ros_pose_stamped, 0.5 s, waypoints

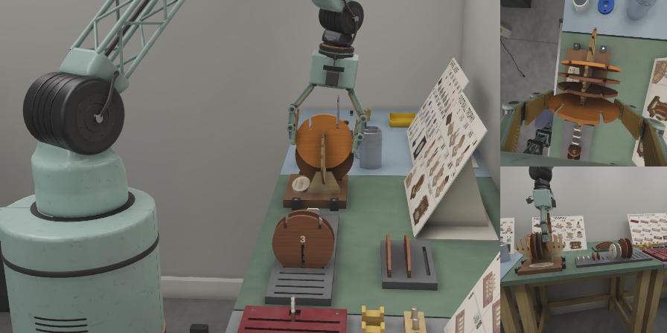R 679 -432 141, -1 14 -99, -1 -99 -14, 147. Base. Camera -1321 -517 700, 95 13 -29, 13 -99 -3
pose: {position: {x: 0.6788, y: -0.4316, z: 0.1409}, orientation: {x: -0.998, y: 0.005, z: 0.004, w: 0.068}}
gripper: {position: 0.1473}
base: {forward: 0.0000, left: 0.0000, turn_left: 0.000}

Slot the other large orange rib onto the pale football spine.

pose: {position: {x: 0.6791, y: -0.4316, z: 0.0953}, orientation: {x: -0.998, y: 0.005, z: 0.001, w: 0.066}}
gripper: {position: 0.1381}
